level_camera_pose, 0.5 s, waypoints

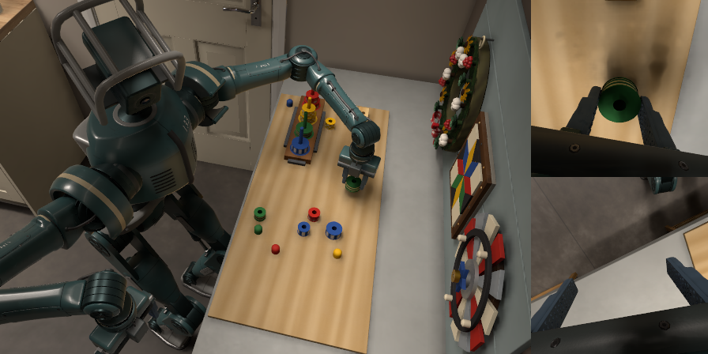R -256 881 300, 0 100 0, 47 0 88, 110. L 274 1053 834, 0 100 1, 90 0 -44, 46. Base. Camera 1121, 0 78 63, 100 0 0
R436720325500600500547500588110 L569763459500600501590500456046 B500500500

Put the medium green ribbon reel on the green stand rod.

L551743499500600500590500457036
